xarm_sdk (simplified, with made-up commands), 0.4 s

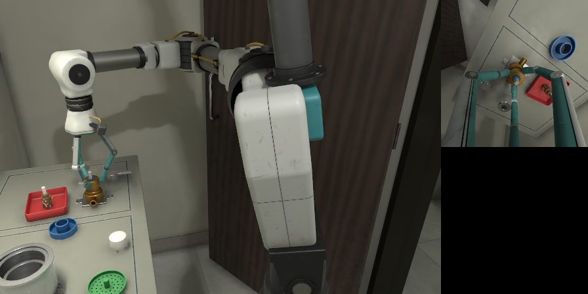R 516 -247 59, 1 0 -100, 89 45 1, 32, tips 0 -17 198, 21 12 199, -22 12 198. Base. Camera 88 512 548, 10 -89 -44, -99 -12 0
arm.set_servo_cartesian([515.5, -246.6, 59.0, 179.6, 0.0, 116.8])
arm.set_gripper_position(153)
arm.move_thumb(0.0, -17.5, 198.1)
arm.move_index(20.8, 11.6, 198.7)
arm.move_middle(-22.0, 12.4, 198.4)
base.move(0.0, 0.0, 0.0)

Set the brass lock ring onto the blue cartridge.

arm.set_servo_cartesian([516.3, -247.3, 56.6, 179.7, 0.2, 111.3])
arm.set_gripper_position(81)
arm.move_thumb(0.0, -5.1, 194.1)
arm.move_index(-1.2, 2.5, 190.9)
arm.move_middle(-0.5, 1.6, 191.0)
base.move(-0.1, -0.1, 0.0)
